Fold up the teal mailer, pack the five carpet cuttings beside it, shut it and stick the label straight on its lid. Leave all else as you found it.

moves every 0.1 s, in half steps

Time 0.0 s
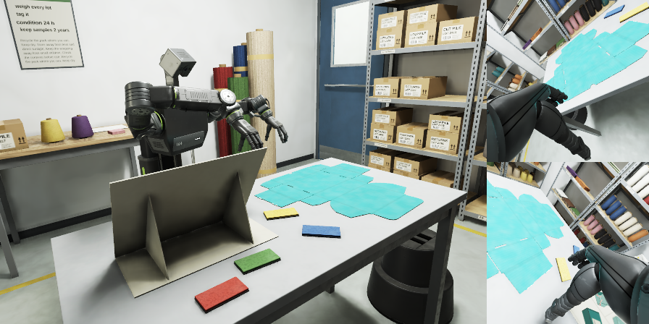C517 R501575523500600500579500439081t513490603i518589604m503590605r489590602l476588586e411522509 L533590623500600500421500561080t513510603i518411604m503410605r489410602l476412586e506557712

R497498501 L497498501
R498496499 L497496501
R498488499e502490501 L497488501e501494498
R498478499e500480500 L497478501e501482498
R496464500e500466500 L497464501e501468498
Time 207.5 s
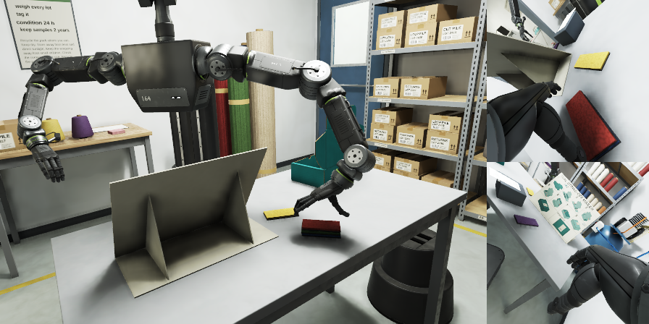C517 R336582497510599491574486434073t513497605i517582606m503582605r490582602l477582589e306495571 L549609453497599487597500477080t513531589i518390590m504389590r489389588l474396571e553515500

Le496552546
L502498501e489560545
Le487554540
hold
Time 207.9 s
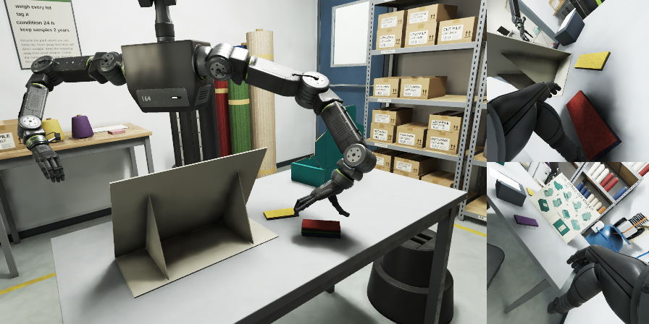C517 R336582497510599491574486434073t513497605i517582606m503582605r490582602l477582589e306495571 L549609453496599487597501477080t513531589i518390590m504389590r489389588l474396571e552524507

hold
hold
hold
hold
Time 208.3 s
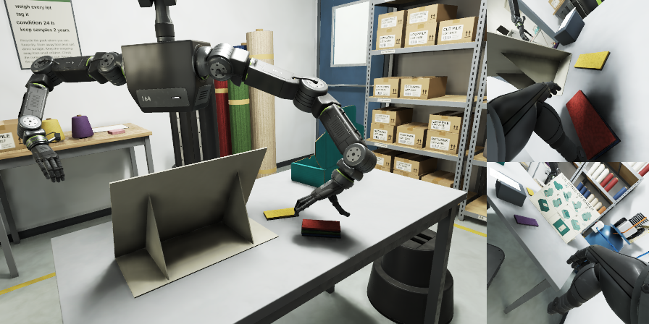C517 R336582497510599491574486434073t513497605i517582606m503582605r490582602l477582589e306495571 L549609453497599487597500477080t513531589i518390590m504389590r489389588l474396571e551526508

L499494502501486498500t500498502i500502502m500502502r500502502l501503503
L498492504502470494500t500492507i500508507m500508507r500508506l502507508e513474521
L498488504505460493500t500488509i500512509m500512509r500512509l502511511e515468526
L498488504505454493500t500490508i500514510m500512509r500512509l501511510e515464532
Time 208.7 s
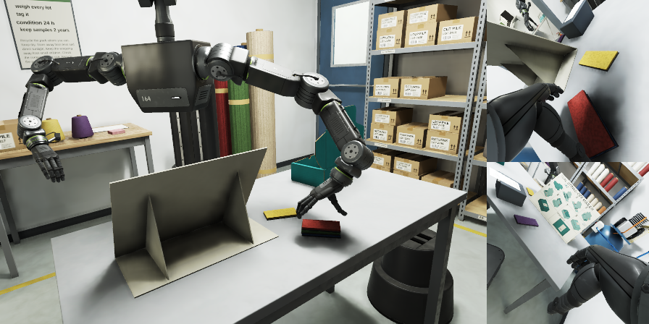C517 R336582497510599491574486434073t513497605i517582606m503582605r490582602l477582589e306495571 L549608453502599488600498492080t513523596i518399597m504398598r489398595l476405580e553523511

L497486503505454493500i500514509m500512508r500511508l500511508
L497486503505452493500t500497502i500514507m500512506r500512506l500508505
L497488503505452493500t500496502m500512504r500513504e506484542
L498488504505452493500t500494503i500505502m500505502r500506502l500501501e502498546
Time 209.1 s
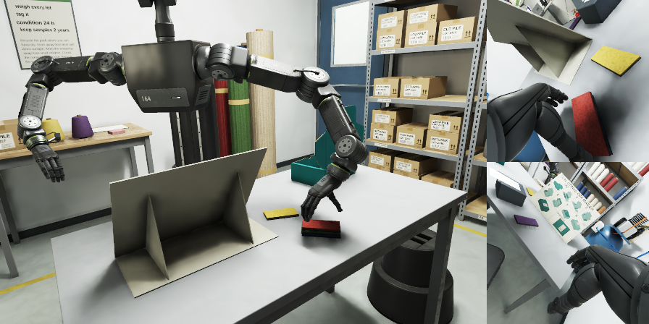C517 R336582497510599491574486434073t513497605i517582606m503582605r490582602l477582589e306495571 L549607453508599493598493518080t513517600i518414605m504413605r489413602l476414587e555519516

L498488504504452495500t500492504i500504500m500504500r500504500e497510547
L499490502503452497500t500492503m500503500r500503500e494514550
L499492502503452497500l500502501e493516547
L499494502503454499500t500496501l500503501e489522545
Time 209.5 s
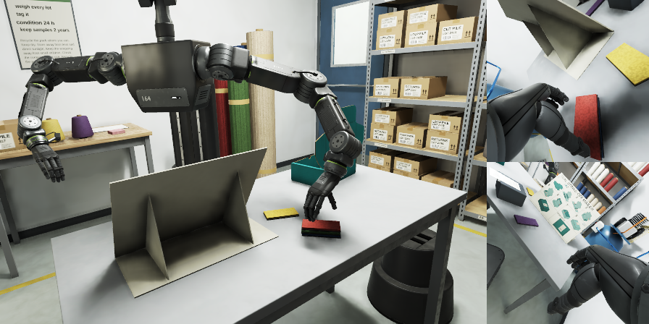C517 R336582497510599491574486434073t513497605i517582606m503582605r490582602l477582589e306495571 L549605454512599498590490543079t513508604i518417605m504416605r489416602l476415587e554521523

L499494502500454500500t500496501l500502501e489520547
L499496502499452502500l500501501e485526546
L501496503499452502500l501502501e483530545
L501498503498452504500l500501500e479534543
